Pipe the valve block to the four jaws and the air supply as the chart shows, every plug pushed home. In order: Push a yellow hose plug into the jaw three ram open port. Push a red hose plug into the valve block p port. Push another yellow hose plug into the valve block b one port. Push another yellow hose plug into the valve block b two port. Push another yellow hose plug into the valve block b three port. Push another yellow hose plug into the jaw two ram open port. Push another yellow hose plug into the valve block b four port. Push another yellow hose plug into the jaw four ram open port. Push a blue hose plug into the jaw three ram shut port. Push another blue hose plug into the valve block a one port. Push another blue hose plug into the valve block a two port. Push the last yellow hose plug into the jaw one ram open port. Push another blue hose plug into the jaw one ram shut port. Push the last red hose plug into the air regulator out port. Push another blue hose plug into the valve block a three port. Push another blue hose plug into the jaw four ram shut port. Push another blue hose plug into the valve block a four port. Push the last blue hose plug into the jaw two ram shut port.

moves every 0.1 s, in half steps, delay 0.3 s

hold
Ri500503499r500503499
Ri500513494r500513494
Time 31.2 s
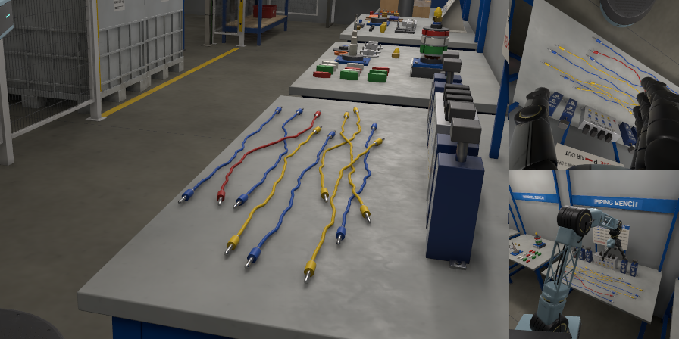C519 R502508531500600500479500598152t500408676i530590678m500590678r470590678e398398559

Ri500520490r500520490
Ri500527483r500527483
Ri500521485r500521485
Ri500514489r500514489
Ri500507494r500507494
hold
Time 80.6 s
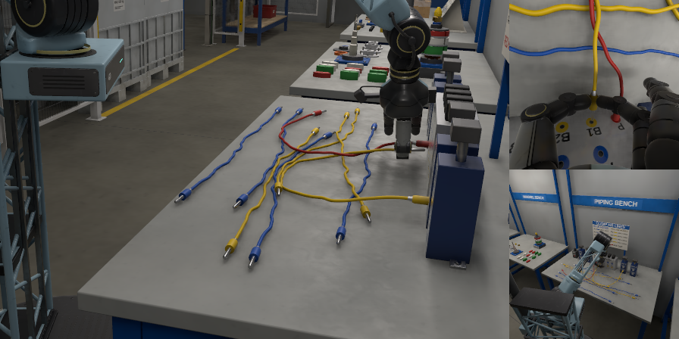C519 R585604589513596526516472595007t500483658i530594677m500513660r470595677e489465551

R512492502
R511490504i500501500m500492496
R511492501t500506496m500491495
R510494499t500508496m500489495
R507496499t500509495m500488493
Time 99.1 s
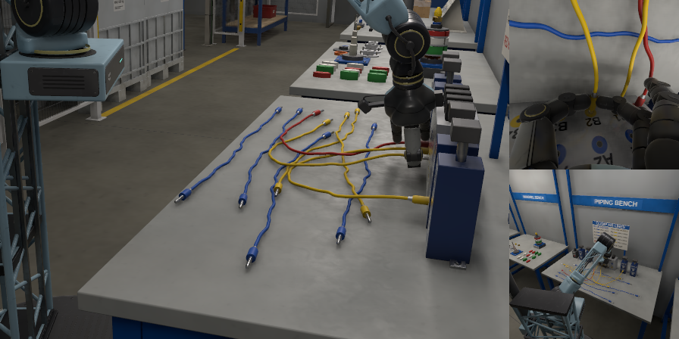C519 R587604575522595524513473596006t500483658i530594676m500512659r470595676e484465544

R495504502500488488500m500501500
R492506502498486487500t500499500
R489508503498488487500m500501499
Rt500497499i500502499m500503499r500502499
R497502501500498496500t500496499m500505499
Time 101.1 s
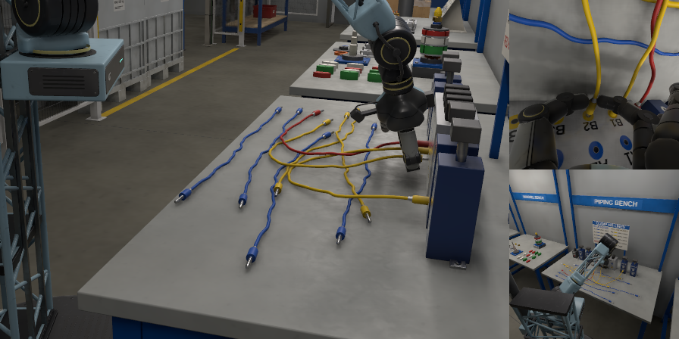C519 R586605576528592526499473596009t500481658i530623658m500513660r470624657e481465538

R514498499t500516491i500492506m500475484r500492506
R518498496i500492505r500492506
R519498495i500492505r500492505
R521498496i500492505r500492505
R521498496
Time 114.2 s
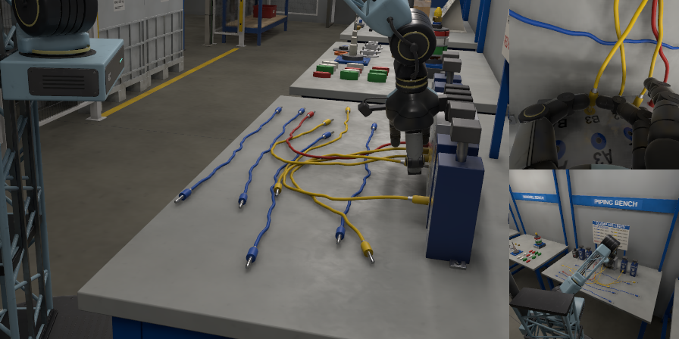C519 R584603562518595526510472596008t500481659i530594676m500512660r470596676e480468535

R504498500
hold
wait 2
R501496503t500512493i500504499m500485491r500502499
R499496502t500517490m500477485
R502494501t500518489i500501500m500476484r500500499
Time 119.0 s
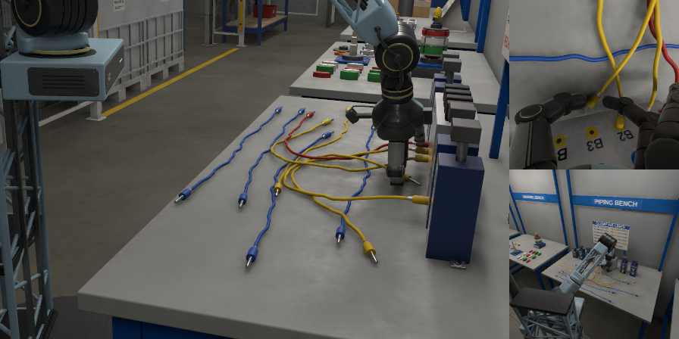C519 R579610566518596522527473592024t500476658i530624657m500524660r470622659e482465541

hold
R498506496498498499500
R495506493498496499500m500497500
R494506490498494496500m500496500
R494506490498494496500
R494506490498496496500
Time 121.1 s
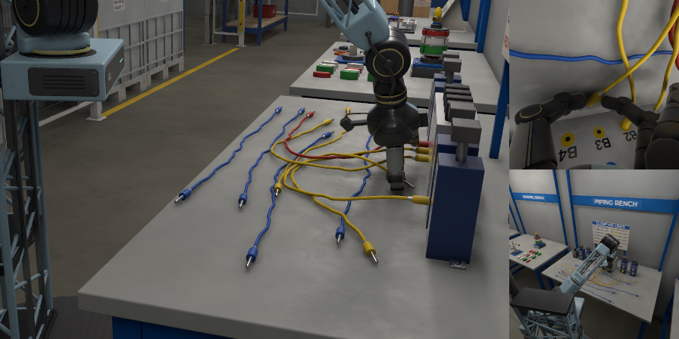C519 R577610562523595523519473594022t500476658i530624657m500521660r470622659e479465536

R499502502497500498500t500505500m500495500
R499502502t500501499m500498499
Rt500503497i500496504m500494496r500501499
Rt500506496i500493506m500489493r500497503
Rt500509496i500493506m500486493r500493506
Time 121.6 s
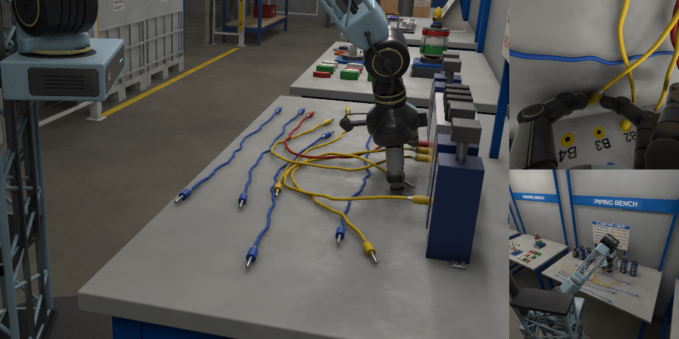C519 R577611562523595521519474595015t500479658i530624657m500518660r470621660e479464537

Ri500492506r500491507
R498494499500496500500t500506497i500492506m500492497r500491507
R497480501501490503500t500507497i500492506m500491497r500491507
R495468504502484505500t500508496i500492505m500489495r500493505
R493464512502482505500t500506498i500492505m500492497r500495503
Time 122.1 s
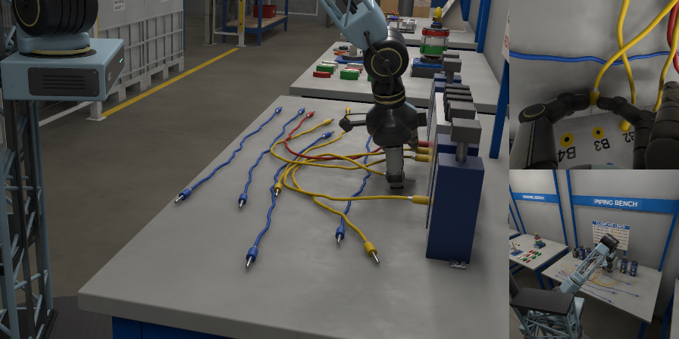C519 R577611562524595522519474595008t500482657i530617664m500513658r470618663e479464536

R494470515502484504500t500504498i500492505m500495498
R496484511i500492505r500497502
Ri500493504r500495503
Ri500496502
R500500500500498500500t500504498m500494497r500498501
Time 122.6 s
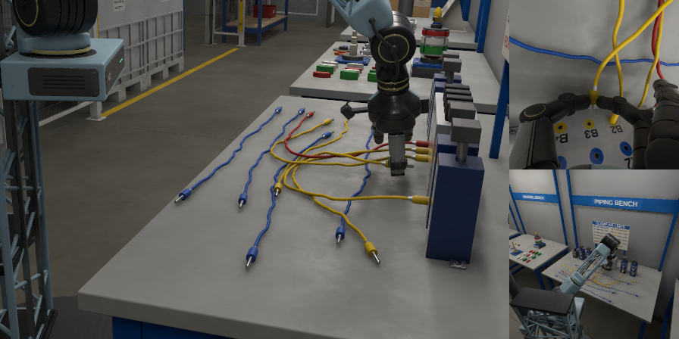C519 R576603564518595526507473596007t500483657i530605672m500513659r470607670e476463534

Ri500498501r500498501
hold
hold
hold
hold
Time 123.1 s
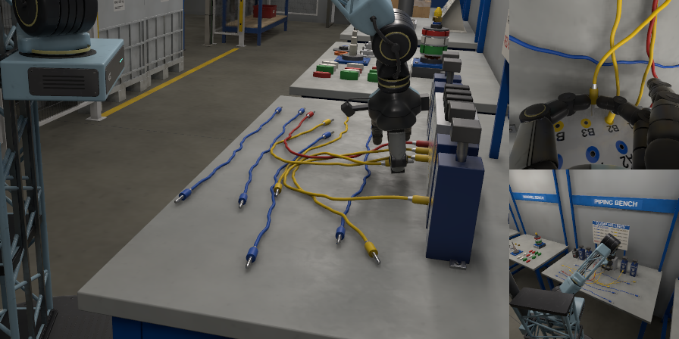C519 R576603564517595526506473596007t500483657i530598675m500513659r470602674e476463534

Rr500498501
hold
Rt500505498m500493497
Rt500504498m500494497r500499500
Rr500499500
Rr500498501
Ri500499500r500497501
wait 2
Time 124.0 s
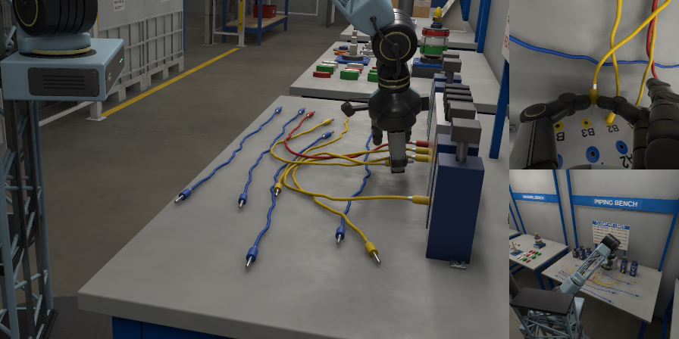C519 R576603564517595526506473596007t500483657i530597676m500514659r470596676e476463534

Ri500498501r500498501
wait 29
R497500501500502500500
R481496496500508500500
R463494493499518502500
R457492491498534503500t500504499m500492496
R460494493498548503500t500505498m500491495
R462494494497556505500t500506498m500489494
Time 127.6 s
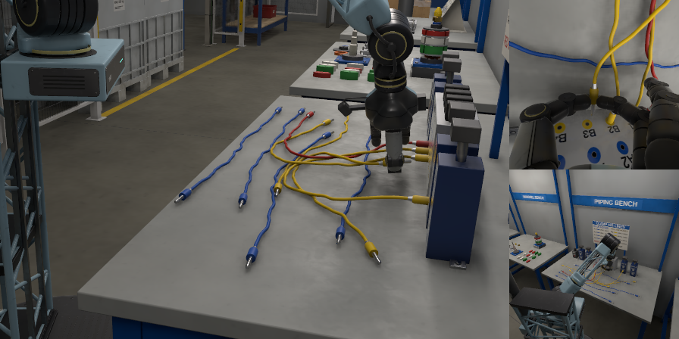C519 R572603563518595525513473595007t500483657i530595677m500514659r470595676e474460535

R459494491497560505500t500507496m500488493
R459496488497562505500t500508496m500487492
R460498486499564506500t500509495m500485491
R461500483499564506500
R463502479498562508500
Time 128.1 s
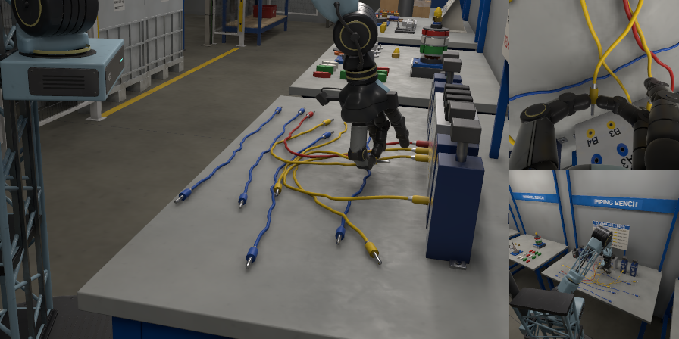C519 R561602561524596512559476577007t500483658i530595677m500513659r470595676e471446551

R467504477501562507500
R470504476501564507500
R469508473501564507500
R472512477502560505500
R478520478502554505500
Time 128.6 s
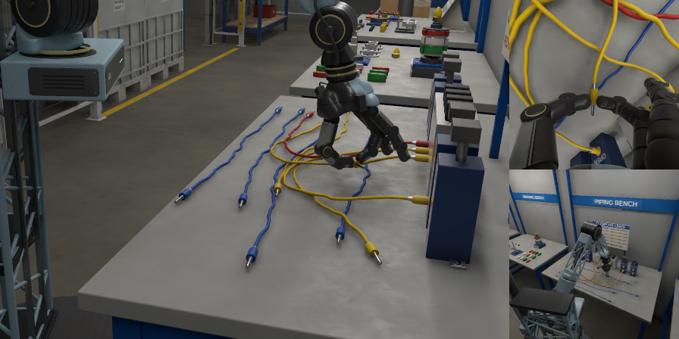C519 R552602554522598499594480529007t500483658i530595677m500513659r470595677e473440570

R480528482502546504500
R487534490501528503500
R492536493499512502500
R498524496
Rt500508496i500499500m500487493
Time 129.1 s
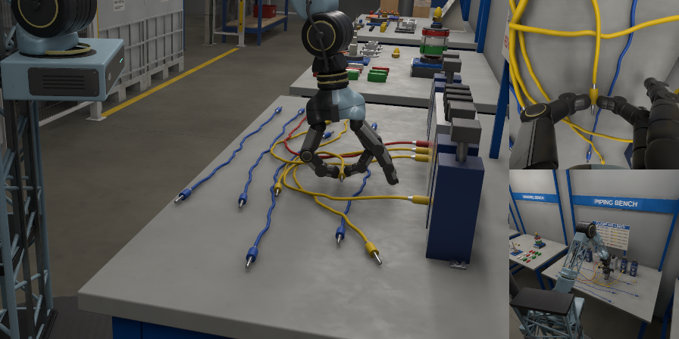C519 R546608549516598492597483484007t500483658i530595677m500513659r470595677e479442578

Rt500505498m500491496r500499500
Rt500504498m500493496
Rt500503498m500494497
Rt500501499m500498499r500501500
R500498500t500499500m500501500
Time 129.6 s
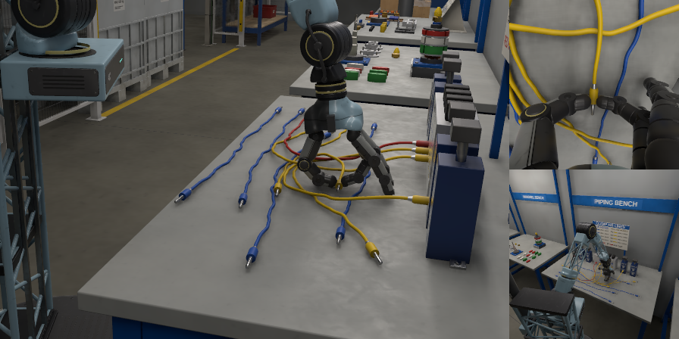C519 R546611549515598492597483483007t500483658i530594677m500513660r470594677e481444579

R500496500
R499496502499498502500t500499500m500501500
R501500507494488506500t500498500m500502500
R504504514487478511500t500496500m500503500
R504506518482472515500t500495500m500504500
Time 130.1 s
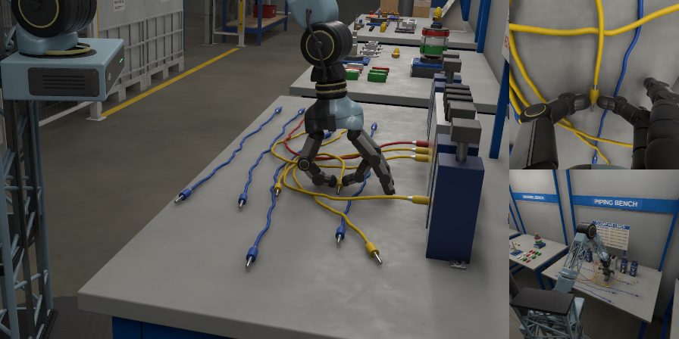C519 R545611549515599491597484484009t500482658i530594677m500514660r470595677e481444579

R502506517482472515500
R499506511487482511500t500498500
R500510504
hold
Ri500493504
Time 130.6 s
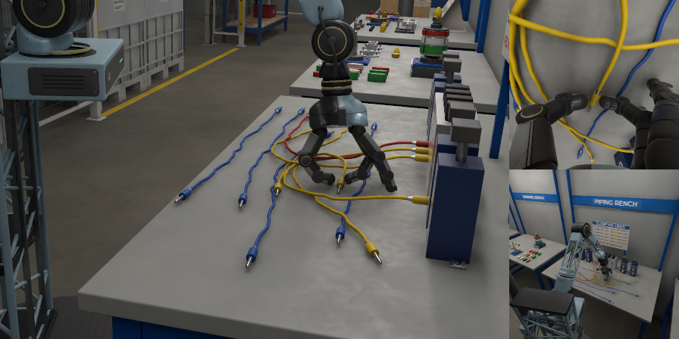C519 R546611552509598482600492505018t500477658i530600674m500519660r470595677e485446592

hold
Ri500491504
Ri500489505
Ri500489505
R496500502499498506500i500488506
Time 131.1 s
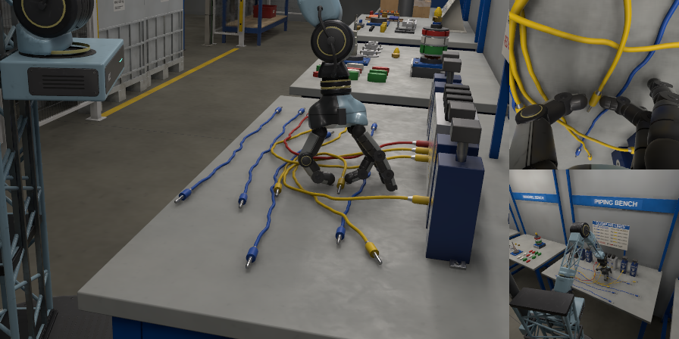C519 R546611552510598482599491505018t500477658i530599674m500519660r470595677e485446592

R497478501499500502500i500487506
R500456500
R500442500499500502500i500501500m500501500r500504498
R502442501i500520490r500516491
R500454500t500501500i500522489r500517491
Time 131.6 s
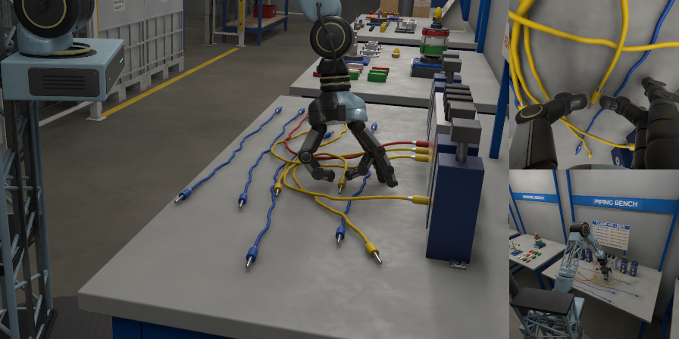C519 R546606552511598482599490505018t500477658i530587680m500519660r470595677e482442593

R501470498i500526484r500516490
R501486498i500519486r500513490
Ri500512491r500510492
Ri500507494r500509493
Ri500504496
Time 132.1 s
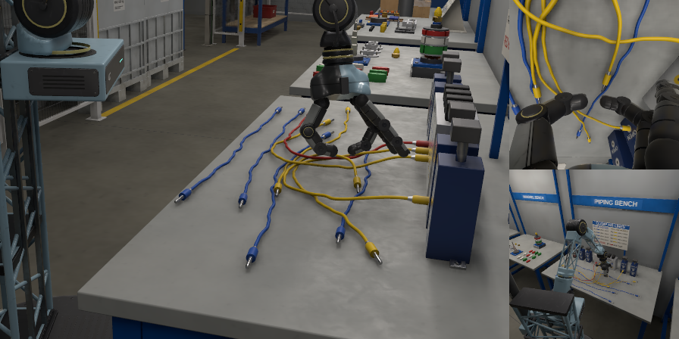C519 R546596552510598481599490505018t500478658i530617664m500520660r470615665e475437594

R503506502500496500500t500498500m500502500r500502498
R514516503500488500500i500504496r500501499
R526530508501478498500t500499500i500503497
R534542510501470498500i500503497
R532544509501468498500
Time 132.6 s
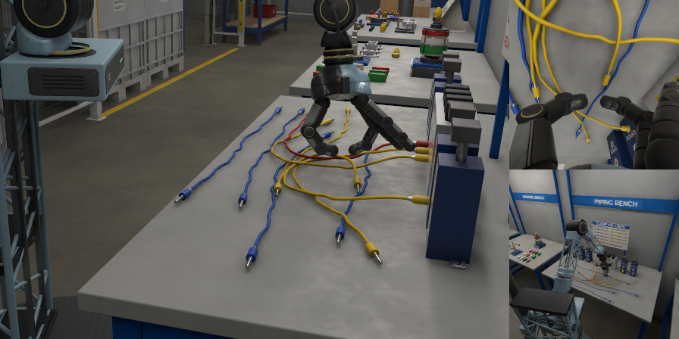C519 R548597552511598482599491509021t500477658i530620661m500521660r470624658e477438593

R524542507501472498500i500503497
R512534502499480497500i500506494
R503524502499490497500
R499514502i500507494
R500508500
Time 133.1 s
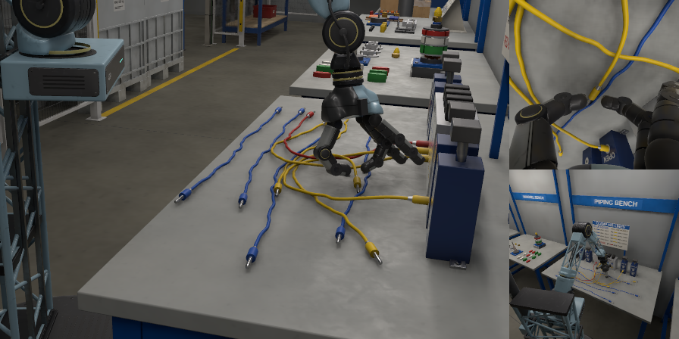C519 R555608554516598485594490533021t500476658i530618663m500521660r470625657e483445586

R498504499500502500500i500504497
R491502500501510503500i500502498
R486502501501516503500
R484504500499520502500
R484506500499520502500i500501499
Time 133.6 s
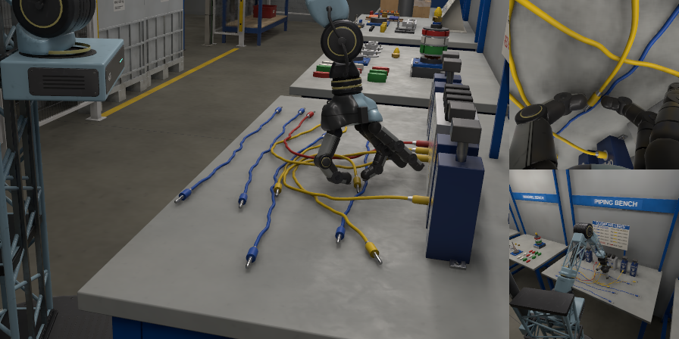C519 R554610554515598485594490532021t500476658i530623658m500521660r470625657e484446586

R484506500499520502500
R484506500499520502500
R484506500498520503500
R488504500500516504500
R494502499499508502500
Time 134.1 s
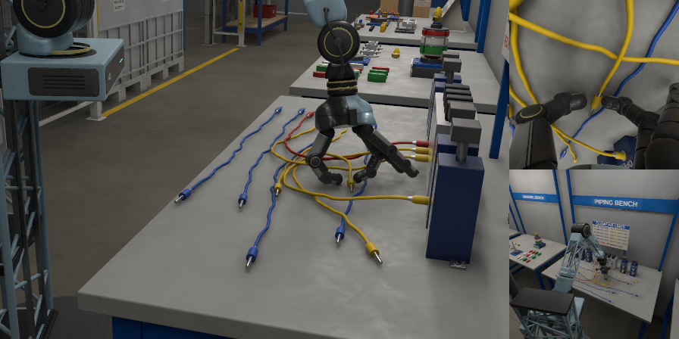C519 R549612554511598482599491514022t500476658i530625657m500522660r470625657e486447592

R498500499500502500500
R499500502
hold
hold
Rt500499500
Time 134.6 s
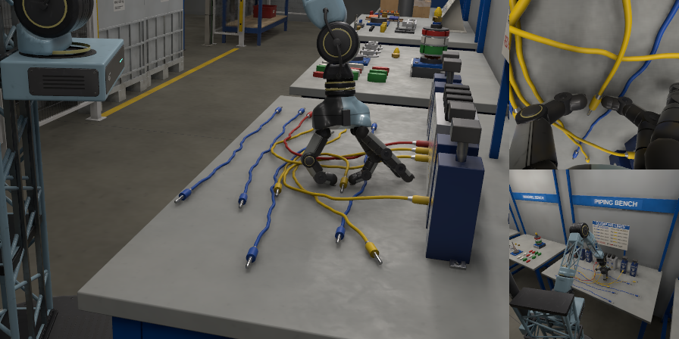C519 R548612554508598482600493506021t500477658i530625657m500522660r470625657e487447595

hold
R500502500t500503500m500496500
Rt500505500m500495500
R500504500m500495500
Rt500504500m500495500
Rm500499500
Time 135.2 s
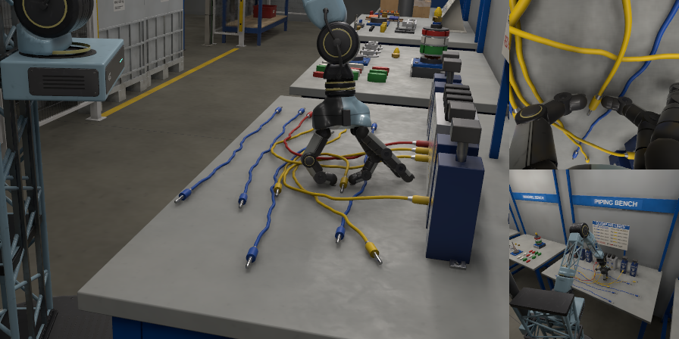C519 R548612554508598482600493506019t500478658i530625657m500520660r470625657e487447595

Rt500500499i500499501m500496498r500499501
Rt500503498i500494505m500490495r500495504
Rt500506496i500493506m500485491r500493506
R500494500i500492506r500493506
R500484500t500509496i500492506m500487493r500492506
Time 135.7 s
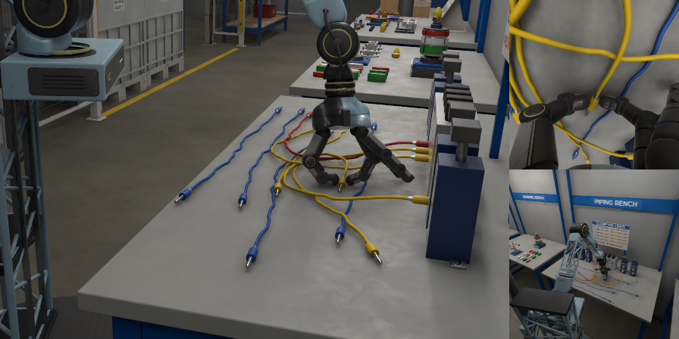C519 R548613554508598482600493506012t500481657i530624657m500517660r470624657e487448595

R500470500i500492506m500488494r500492506
R500460500i500492505m500488495r500492506
R500458500i500492505r500492505
R500466500i500492505m500487494r500493505
R500478500i500492505
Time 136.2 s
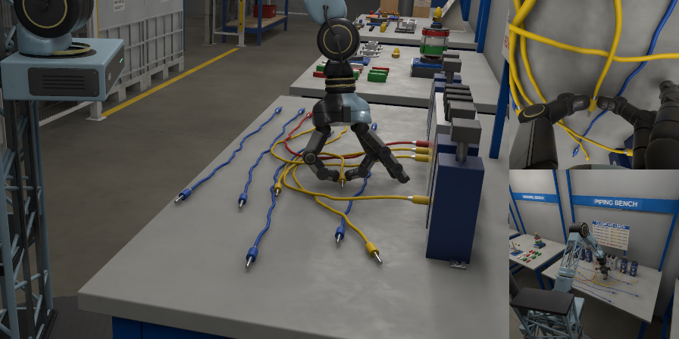C519 R548608554508598482600493506008t500482657i530612667m500514658r470612667e483444595

Ri500492505r500496502
Ri500494503r500502499
Rr500502498
Rr500499500
R503490502500496500500t500512493i500498500m500482490r500498501
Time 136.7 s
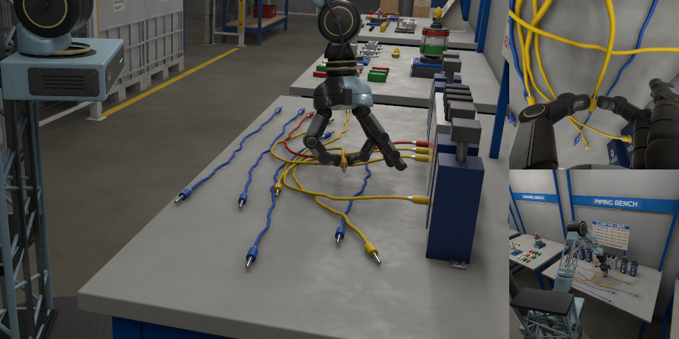C519 R548602554508598482600493506008t500482657i530600675m500514659r470603673e480441596

R510474506498490499500t500513493i500498501m500481489r500495502
R515468511499478497500t500514492m500480489r500495502
R517476514498464495500r500496502
R518488513499452493500i500499500r500495502
R522492515500444491500
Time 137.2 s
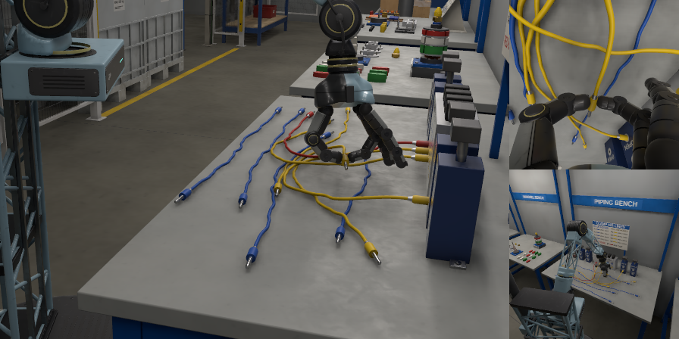C519 R549599555510598481599492512008t500482657i530596676m500514659r470601673e478439595

R521494516501442489500
R523496516501442489500e481494436
R523498516503444490500e485500434
R523502516505444491500e486508423
R522504510505444491500e488514412
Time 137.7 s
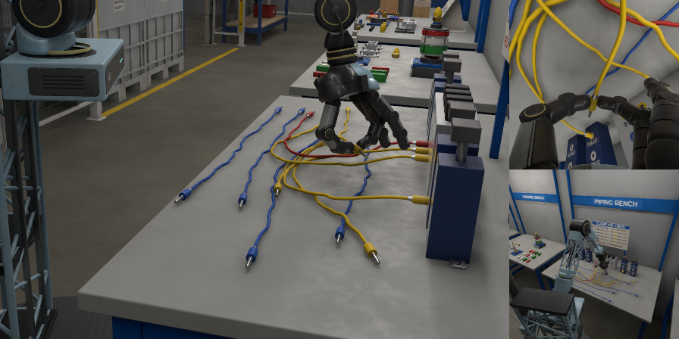C519 R555596559524596489582486556008t500483657i530594676m500514659r470595676e472436582

R525504509507446492500e489520406
R527506509507446492500e491528403
R527510506508446493500e493538399
R529510505510448494500e496546397
R540520502507462495500
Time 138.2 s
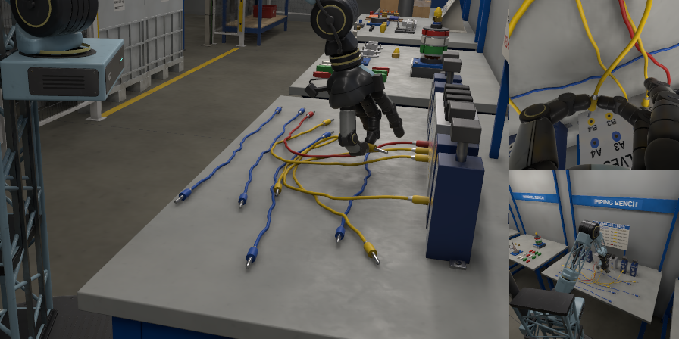C519 R562596564532595507543480588008t500483657i530595676m500514659r470595676e470440562

R553530500506476497500
R550532501
R537526496
R520514497
R508506498
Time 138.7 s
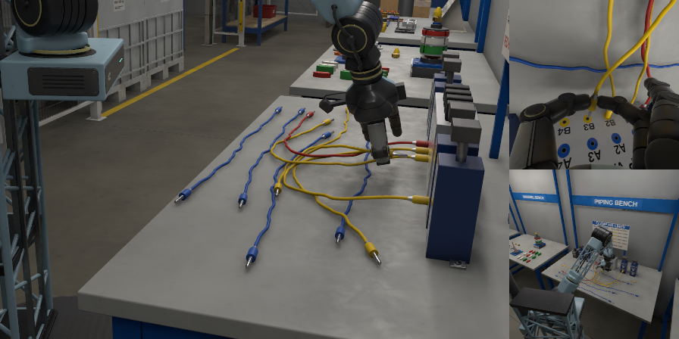C519 R572601565530593523509474596008t500483657i530595676m500514659r470595676e475453546

hold
hold
hold
hold
hold
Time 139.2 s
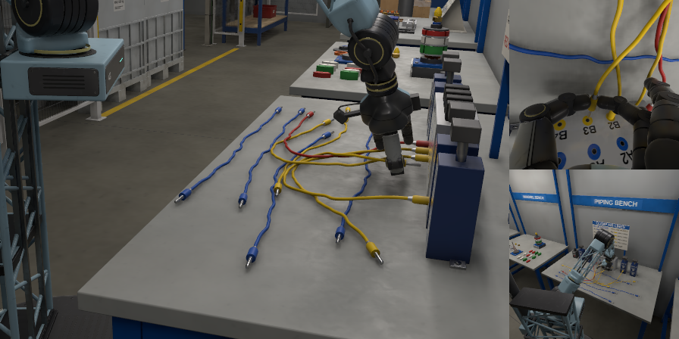C519 R576604564530593523509473596008t500483657i530595676m500514659r470595676e477455545

hold
R508502498499498497500
R515504497500500496500
R516502495500500496500
R513500498
R510498499
R511500497
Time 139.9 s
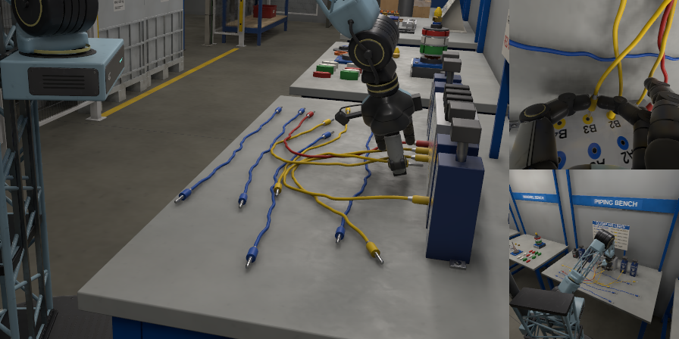C519 R578605564532592523509473596008t500483657i530595676m500514659r470595676e478457544

R511500497
R510498499
R510498499
R511498497
R511498497
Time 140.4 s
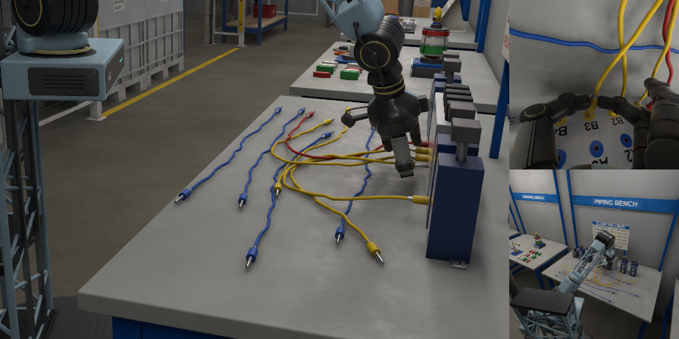C519 R581605563532592523508473596008t500483657i530595676m500514659r470595676e479458544

R511498497
R513498498
R513498498
R510500499
hold
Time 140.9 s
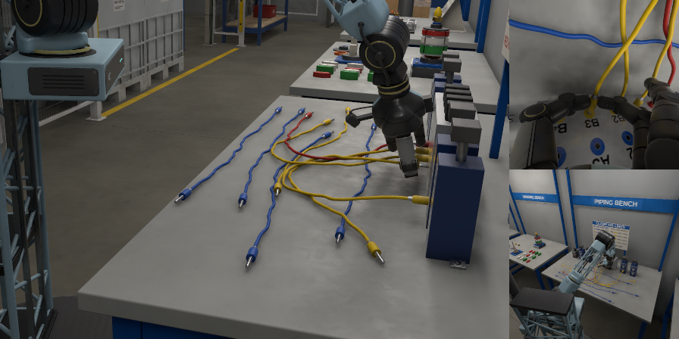C519 R583604563532592523508473596008t500483657i530595676m500514659r470595676e480459544

hold
hold
hold
R503498499t500509495m500487494
R500498500500498500500t500501499m500497499
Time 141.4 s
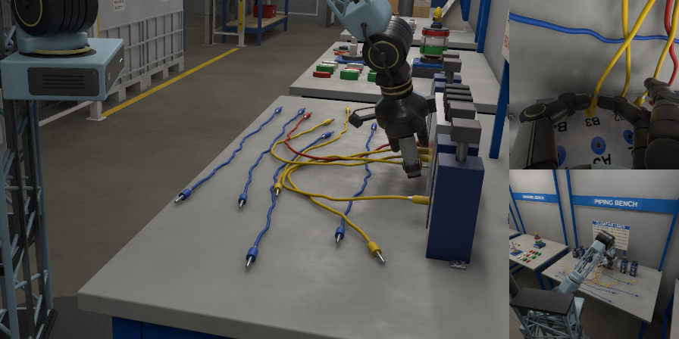C519 R584605562532592523508473596008t500483657i530595676m500514659r470595676e480459544

R496502502499488502500t500499500m500499500
R491506504499480502500m500500499
Rt500500499m500500499
R495502502500494500500t500499499m500501499
Rt500497500m500503500
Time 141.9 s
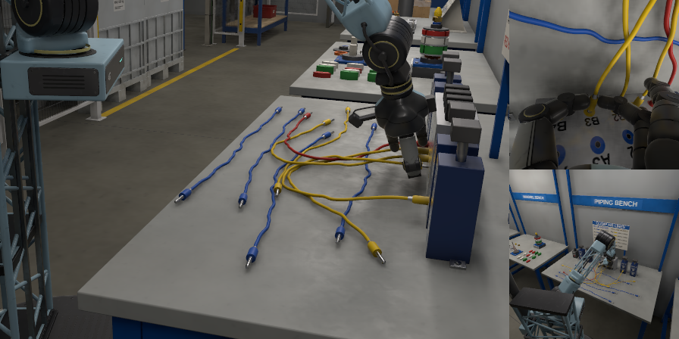C519 R584605563531592524503473596011t500481658i530595676m500515660r470595676e480461542

Rt500497500m500503500
Rt500500501i500530481m500499501r500529481
R495500502500502500500m500496501
R492500502m500495500
R493500501m500495500
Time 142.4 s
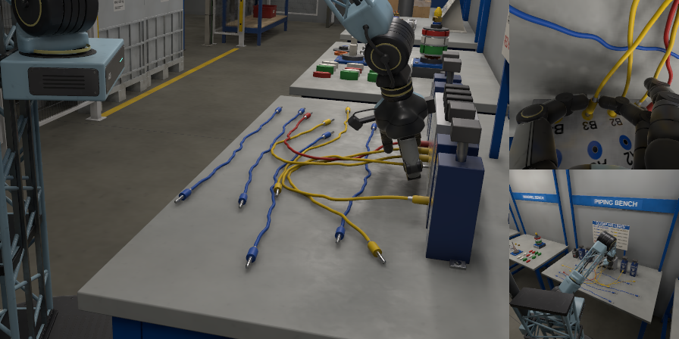C519 R583605563529592526499473596016t500478657i530596676m500518660r470596675e480461541

Rm500494500
Rt500503499m500495498r500501500
Rt500509496i500497503m500488492r500496503
R505498498t500514493i500492506m500481487r500493506
R509498496t500514493i500492507m500480487r500493506
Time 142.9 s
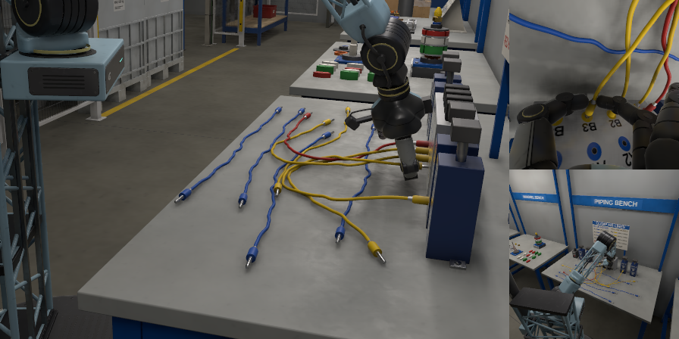C519 R582605563530592526500473596009t500479658i530624658m500512661r470624657e479460542

R514498496t500514493i500492506m500479487r500492506
R516498495500500500500t500515492i500492506m500477485r500492506
R521498496t500516491i500492506m500474483r500492505
R524498495m500473482r500492505
R524498495r500492505
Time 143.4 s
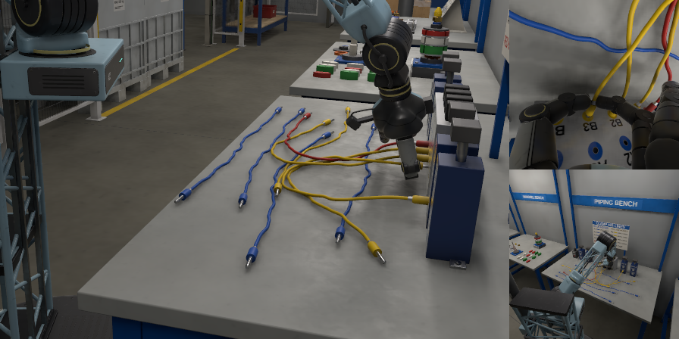C519 R582605563529592526500473596005t500483657i530614666m500512659r470615665e480461542

R521498496t500516491i500500499r500492505
R519498495i500499500r500492505
R522498494i500499500r500492504
R524498495i500494503
Ri500493504
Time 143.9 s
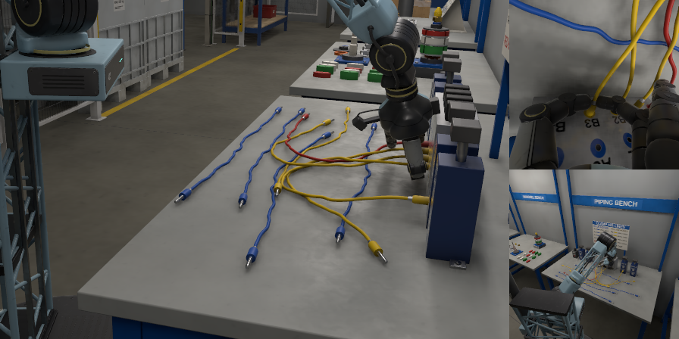C519 R585605562529592526500473596005t500483656i530607671m500512659r470603672e481463542

R518496496i500493504r500497501
R515496497i500494503
R515498497
hold
Ri500497501
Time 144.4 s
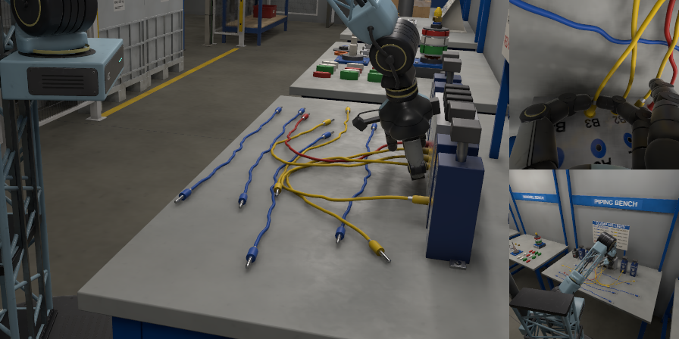C519 R585605562530592526500473596005t500484656i530600674m500512659r470595676e481462542

hold
R514498496r500501500
R505498498500500500500t500511494i500507496m500481488r500508496
R498500499t500502499i500517491m500496496r500517491
R498502499t500495501i500527483m500507500r500522487
R497498501t500494501i500520487m500508500r500521485
R489484503t500494502i500513490m500508501r500514489
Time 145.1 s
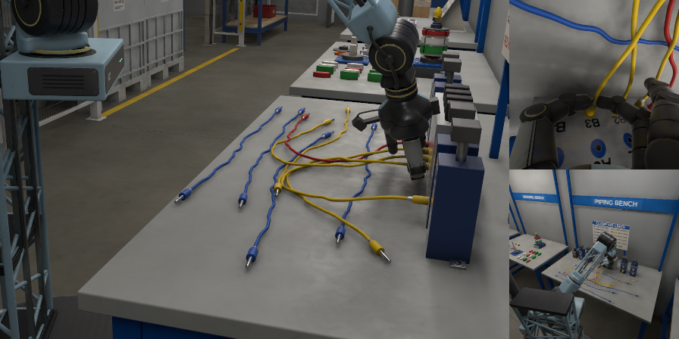C519 R585605562530592525500473596005t500483657i530598674m500512660r470599674e481462541

R479468509500498500500t500496501m500504501
R470458533499490502500t500499500i500503497m500501500e477458521
R465456563499482502500m500499500e480456532
R468464597496470502500i500502498e490464538
R473476616496460502500i500504497e505478540
